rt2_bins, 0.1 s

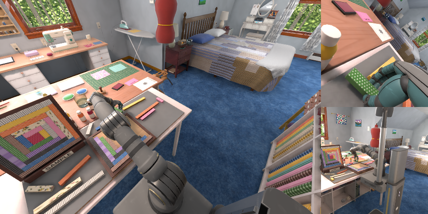R 636 -133 49, 0 0 -100, 18 -98 0, 18, tips 13 25 104, 20 56 105, 6 56 105. Base. Camera -3 99 670, 49 -52 -70, -73 -69 0

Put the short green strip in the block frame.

0 122 131 130 133 129 141 245 128 128 128 128 128 128 128 128 128 128 128 128
